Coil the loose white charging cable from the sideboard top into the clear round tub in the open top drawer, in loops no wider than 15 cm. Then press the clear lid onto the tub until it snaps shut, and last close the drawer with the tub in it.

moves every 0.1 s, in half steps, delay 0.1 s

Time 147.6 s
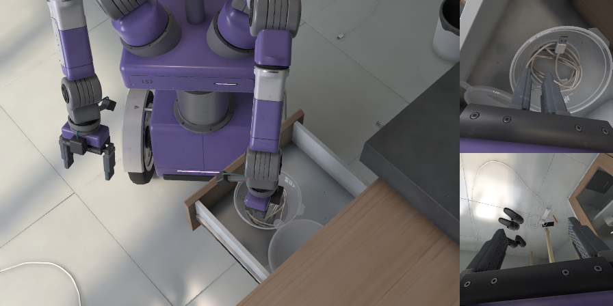C561 R410821421490594467595500469094e414710490 L511836402500600500534500594027e517730459

L515482491500536500500
L515482489500536500500
L513482490499536498500
L514484491499534498500
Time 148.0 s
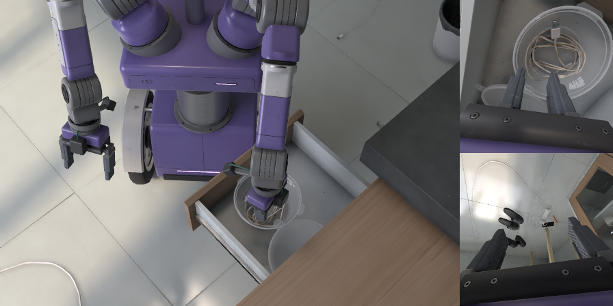C561 R410821421490594467595500469094e414710490 L514832400500600500557500582035e521729460

L514484491500534500500
L515482491500534500500
L515482489500536500500
L513484490500534500500
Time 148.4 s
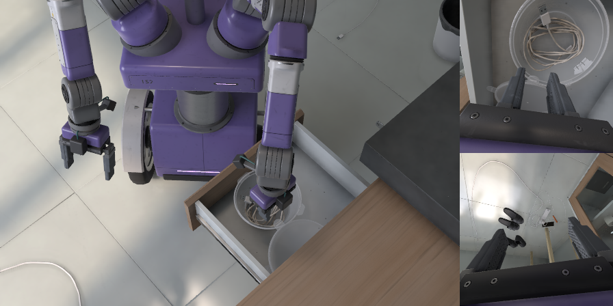C561 R411821421490594467595500469094e414710490 L517828398501600500576500565035e524729461

L508490494500520500500
L504496498
hold
L500500500500500500500
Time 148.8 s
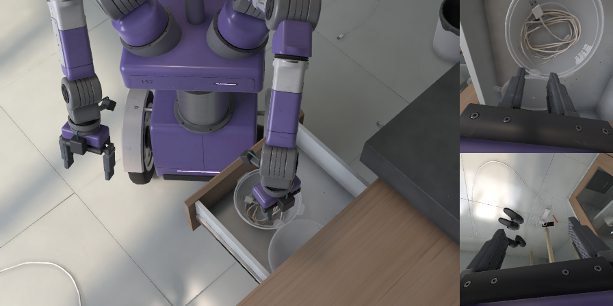C561 R410821421490594467595500469094e414710490 L519826397500600500584500555035e526729461

L500500500
L500504500500498500496
L501518497500490500500
L501532493501484502500
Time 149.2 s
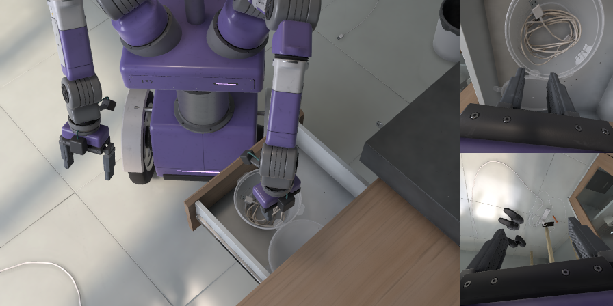C561 R410821421490594467595500469094e414710490 L519827397500600499583500556035e526729461

L502536490501482502500
L503532492500484500500
L500524496500490500500
L499520498
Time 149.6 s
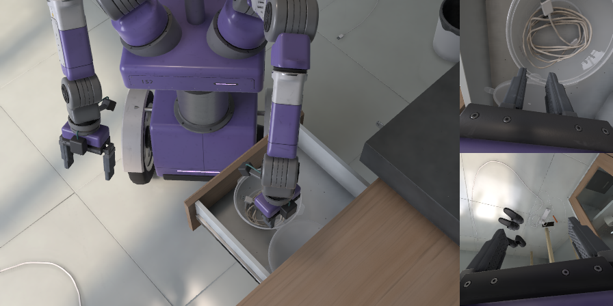C561 R410821421490594467595500469094e414710490 L519834395500600500576500565031e525733457

L500516500
L501514502
L501510502
hold
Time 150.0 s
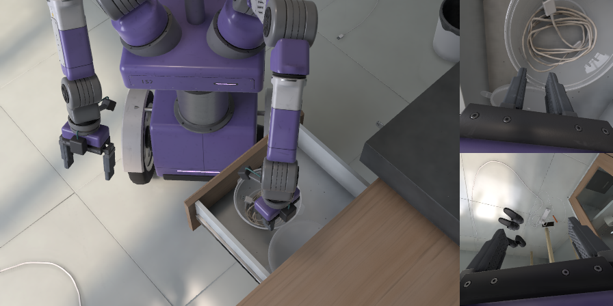C561 R410821421490594467595500469094e414709490 L519837396500600500575500566031e525735456

hold
hold
L499504498
L499510498
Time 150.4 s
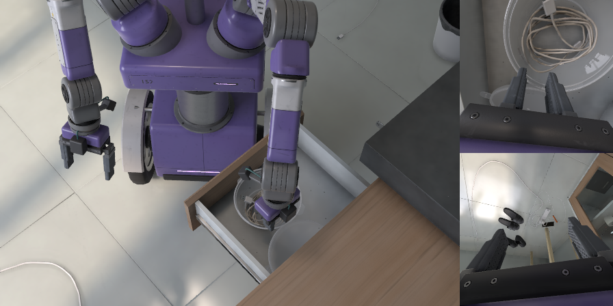C561 R410821421490594467595500469094e414710490 L519838396500600500575500566031e525735456

hold
hold
hold
L500502500502500499468
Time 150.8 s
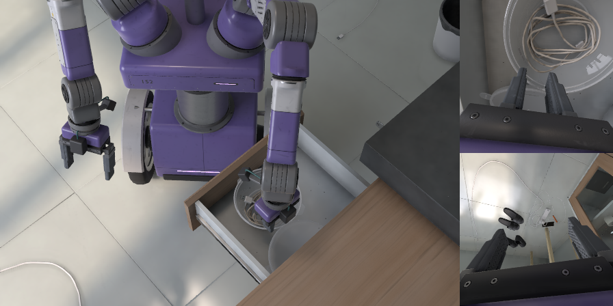C561 R410821421490594467595500469094e414709490 L519839395500600500575500566032e525735455

hold
hold
hold
hold
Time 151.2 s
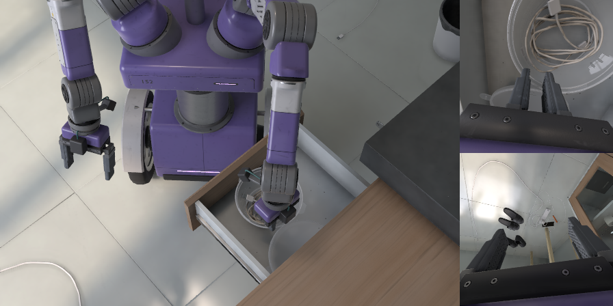C561 R410821421490594467595500469094e414710490 L519839395500600501575500566022e525736455

hold
hold
hold
L501494502
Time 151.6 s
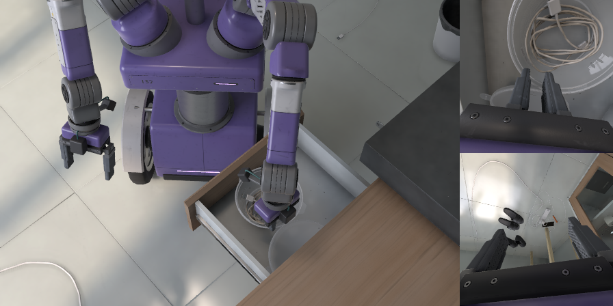C561 R410821421490594467595500469094e414710490 L519839395500600501575500566022e525736455

L502486504
L502480508
L499478512
L494478516
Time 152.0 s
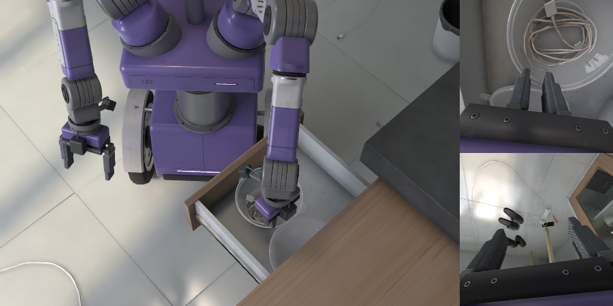C561 R410821421490594467595500469094e414710490 L520836397500600501575500566022e525734456

L493480519
L495488513
hold
hold
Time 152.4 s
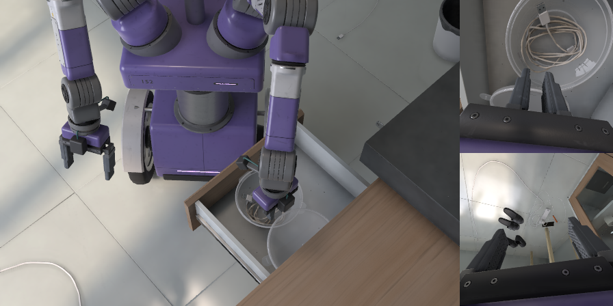C561 R410821421490594467595500469094e414710490 L518832399500600501575500566022e525730459

L482488519
L465476538
L456470547e494462536
L457474546500498500500
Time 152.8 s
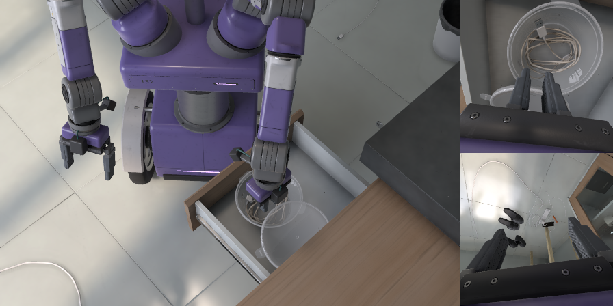C561 R410821421490594467595500469094e414710490 L514829405500600500575500566022e524726462

L460482543499496498500
L461488536496492495500
L470496525491484491500
L476500515487476486500
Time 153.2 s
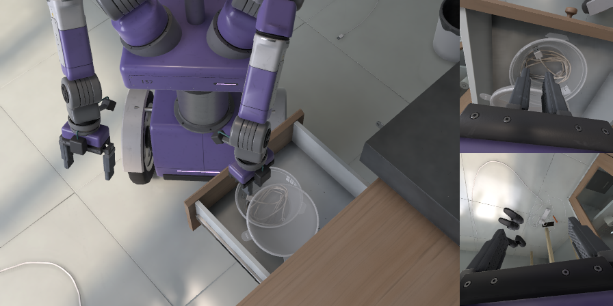C561 R410821421490594467595500469094e414710490 L505826413503600498572500569022e521720469

L479504512486472484500
L478508510483472483500
L481510507483472483500
L482508504486472484500
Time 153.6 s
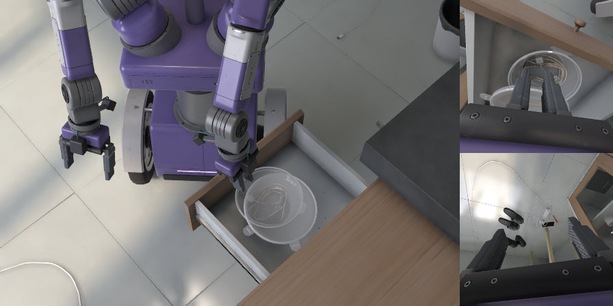C561 R411821421490594467595500469094e414710490 L501827415515598489557500582022e510717472

L485506500487472486500
L486508498488470488500
L486510493492468493500
L486510489498466496500
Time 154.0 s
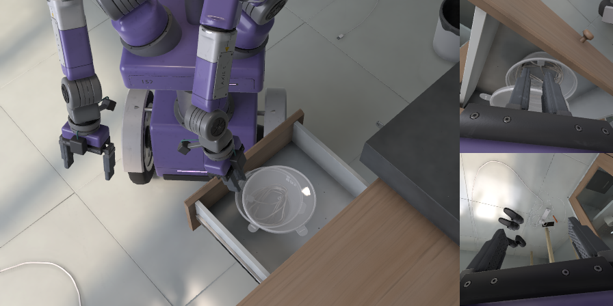C561 R410821421490594467595500469094e414710490 L497829415528595485538503592022e496718473

L489508485500464500500
L489508485500464500500
L490508483500464500500
L491510480500466500500
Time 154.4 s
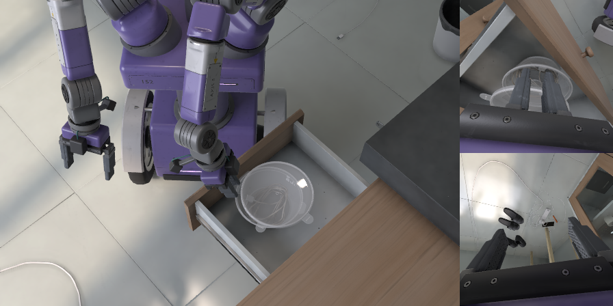C561 R410821421490594467595500469094e414710490 L495831412531595493513503599022e490723470

L492510477500466500500
L492508477500464500500
L490508478498464501500
L491508480498468501500
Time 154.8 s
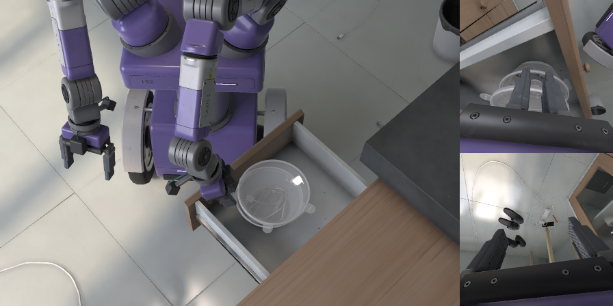C561 R410821421490594467595500469094e414710490 L493833407532595502483504598022e486731463

L494506487500480500500
hold
hold
hold
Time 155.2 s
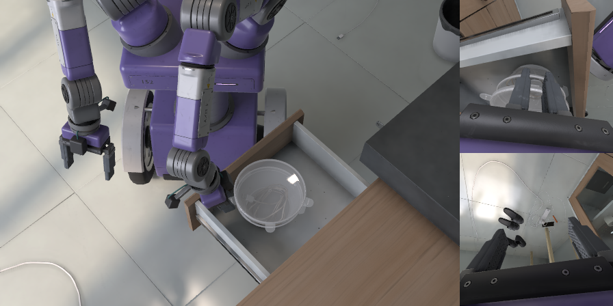C561 R410821421490594467595500469094e414710490 L492833405532595505474504597022e485733461

hold
L498512496
L496524495
L496526495
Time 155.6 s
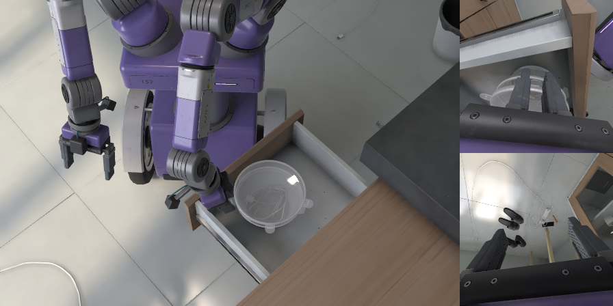C561 R410821421490594467595500469094e414710490 L492835405532595505474504597022e485734461

L497518499
L500514500
L500512500
L500508500
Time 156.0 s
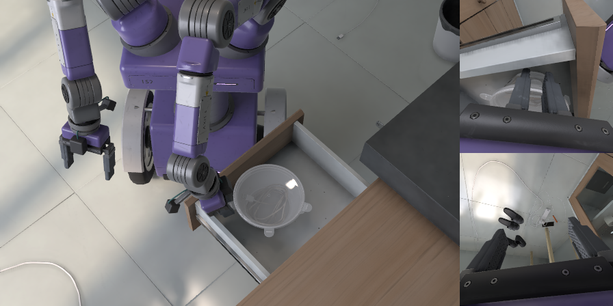C561 R410821421490594467595500469094e414710490 L492839404532595505474504597022e484737459

hold
hold
hold
L500500500500498500510
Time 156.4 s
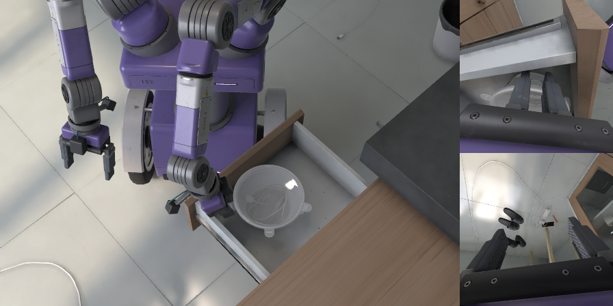C561 R410821421490594467595500469094e414710490 L491840405532595505474504597022e484737459

L500500500500500500508
L500500500500500500500
hold
hold
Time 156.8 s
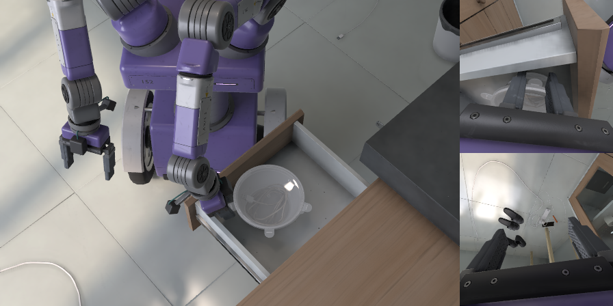C561 R410821421490594467595500469094e414710490 L491840405532595505474504597030e484737459

hold
L500488500
L500468500
L504458500501502502470
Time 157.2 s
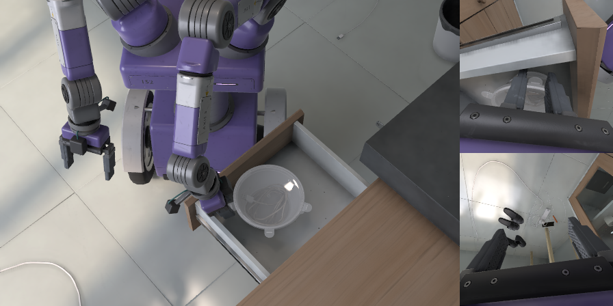C561 R410821421490594468595500469094e414710490 L491838404532595505474504596030e484737459

L511462504502506504500
L522474505502514508500
L530486508501524513500
L537494509502530514500
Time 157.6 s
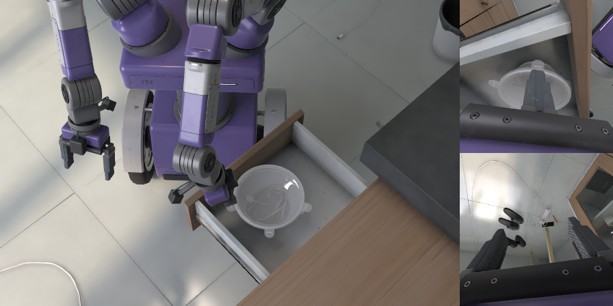C561 R410821421490594467595500469094e414710490 L495831405528596503481502598000e488731462

L540498510503532516500
L543498511503532516500
L543498511503530516500
L541498512503530516500
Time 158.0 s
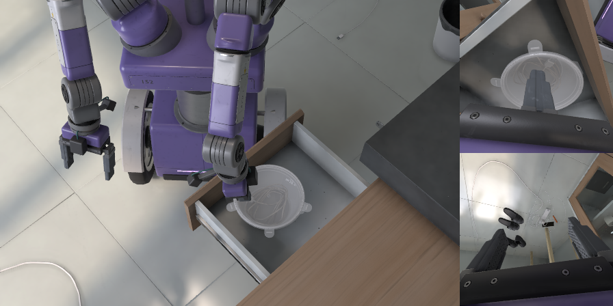C561 R410821421490594467595500469094e414710490 L503830408517599500504499600000e501725464

L541498512503530516500
L541500512503530516500
L539502513503532516500
L531512510501526513500
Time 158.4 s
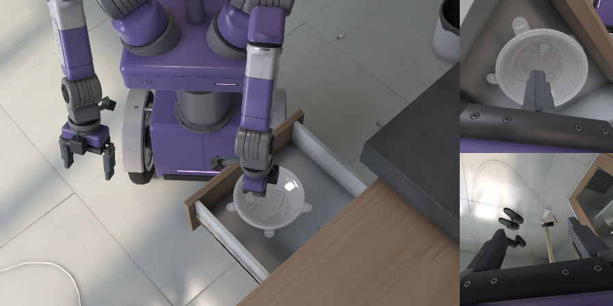C561 R410821421490594467595500469094e414710490 L512830410505600499527499596000e515722466

L518526505502514508500
L506530504
L503516501
hold
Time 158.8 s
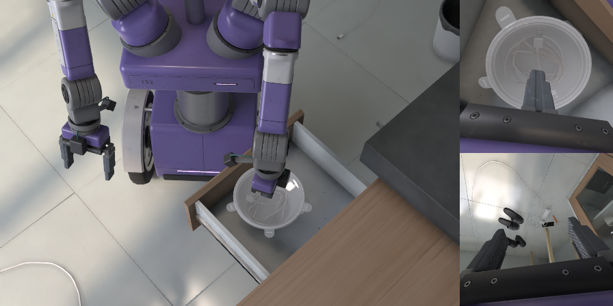C561 R411821421490594468595500469094e414710490 L515835412499600500536500593000e522723465

hold
hold
L499506498
L499510498
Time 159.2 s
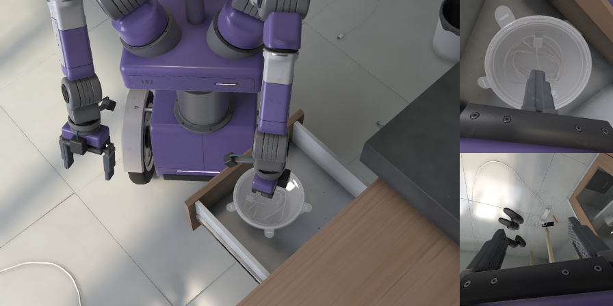C561 R411821421490594467595500469094e414710490 L515835412499600500536500593000e522724465

L500514500
L500514500
L500514500
L500512500
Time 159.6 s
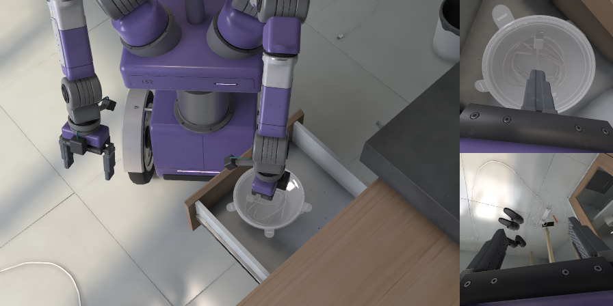C561 R410821421490594467595500469094e414710490 L515838411499600500535500593000e521725463

hold
L500510500
hold
hold
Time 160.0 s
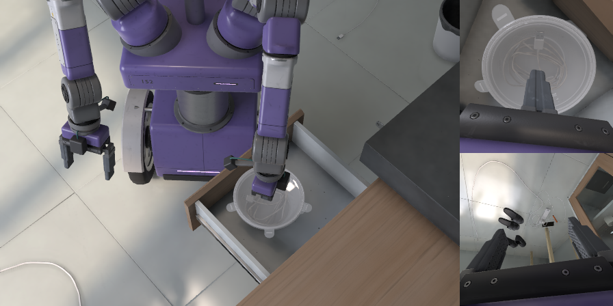C561 R410821422490594467595500469094e414710490 L515838411500600500535500593000e521725463

L500514500
L500518500
L500522500
L500524500
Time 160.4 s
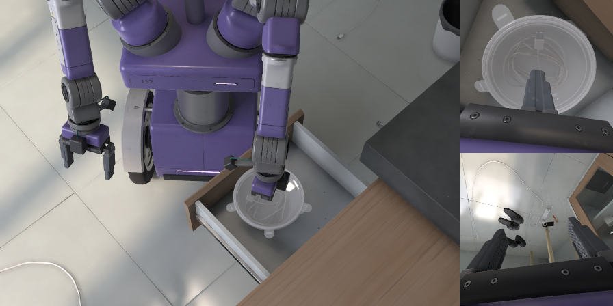C561 R410821422490594467595500469094e414710490 L515838411500600500535501594000e521725463

L501526502
L501528502
hold
hold
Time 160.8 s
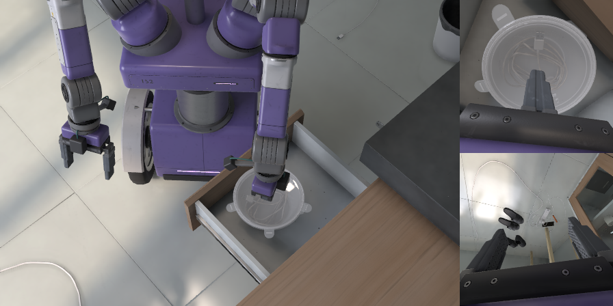C561 R410821422490594467595500469094e414710490 L515838411500600499535501594000e521725463

R533508500497486499460 L500510500
R568516504493470499460 L500492500
R583520508490464498460 L500476500
R582518510489464496500 L503460501500500500540
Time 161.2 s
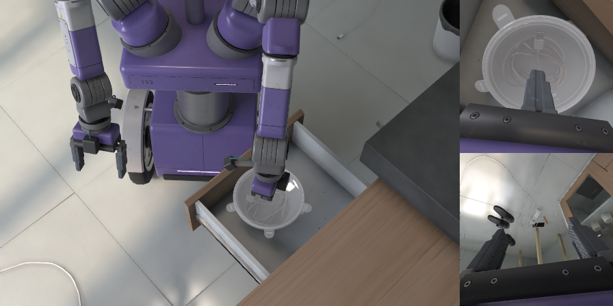C561 R419824422495593463598498482091e417709489 L515837411500600500535500593000e521725463

R580518511489464496460 L511456504499504498540
R582518510489462496460 L521456508498510496540
R584518510490462498460 L533456514497514495540
R582518510490464498460e577510491 L542456518495518494540
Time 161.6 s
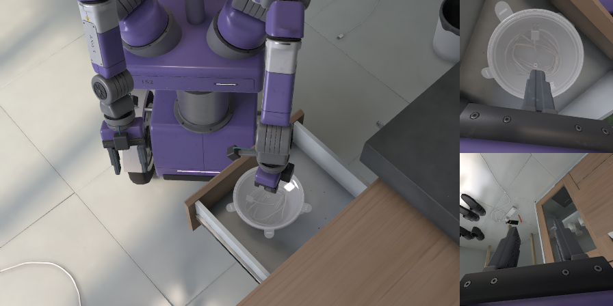C561 R437827425508590457599495510048e428710488 L518828412501600499540500592003e523721468

R582518510489464496460e578514492 L547456520495518494540e532472545
R582518510489464496500e570518494 L547456520497518493500
R580518511489464496500e563520493 L547456520496518491500
R580518511490464498500e559522495 L545456521496520491500
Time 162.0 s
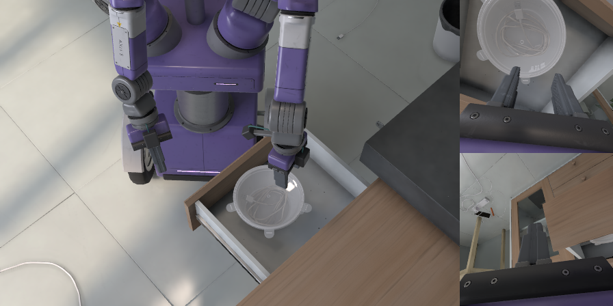C561 R454831427522586454593495536000e443713486 L528818417506600495552501586050e529715478

R581518513490464498500e555522494 L546456518497520493500
R581518513489464496500 L547456520497518493500
R576520516489468496500 L546456518497518493500
R571522520492472497500 L543458517497518493500
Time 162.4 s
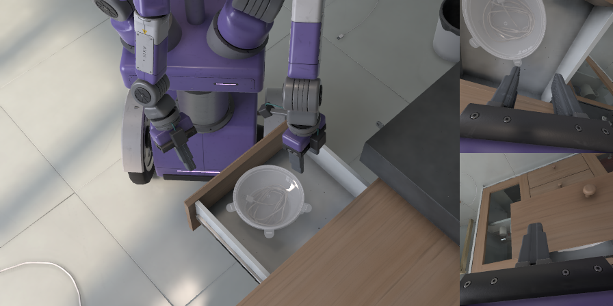C561 R471835430536582455580497559000e455717485 L538808421511599491563501577050e533710488

R568522524493474499500 L527474512
R563522522493478499500e552528507 L511492504
R539514513495486498500e536520507
hold
